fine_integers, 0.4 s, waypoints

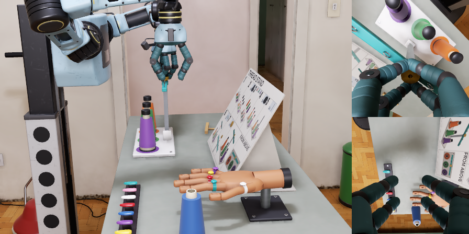R 338 -419 309, 0 0 -100, 100 -2 0, 32, tips 18 -24 131, 19 24 131, -19 24 131, -19 -24 131. L 324 -71 242, 0 1 -100, -62 79 0, 0, tips 20 1 128, 19 -5 128, -19 -2 130, -19 5 130. Base. Camera 307 -1563 510, 3 96 -27, 100 -4 -3
33825,-41867,30934,-22380,-21991,-12,3232,1842,-2446,13093,1857,2406,13073,-1857,2399,13087,-1857,-2415,13086,32415,-7095,24249,-10264,29645,59,0,1957,83,12758,1857,-520,12838,-1857,-170,13007,-1857,474,12971,0,0,0

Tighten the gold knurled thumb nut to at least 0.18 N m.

33826,-41862,30942,-22339,-21949,-31,3183,1889,-2396,13047,1857,2464,13067,-1857,2459,13084,-1857,-2447,13081,32350,-6940,24301,-10271,29648,59,0,1857,-924,12253,1857,1371,11736,-1857,2125,11541,-1857,-1924,11574,-29,-14,1
